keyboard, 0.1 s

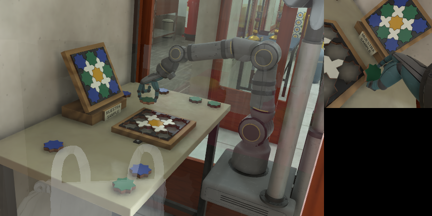R -19 470 1263, 0 100 0, -98 0 20, 30, tips 12 9 104, 13 66 105, 5 37 54. Base. Camera 533, 3 37 93, 100 -8 0

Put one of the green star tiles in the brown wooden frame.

> a4 f2 s21 q1 x15 middle 0 1 -1
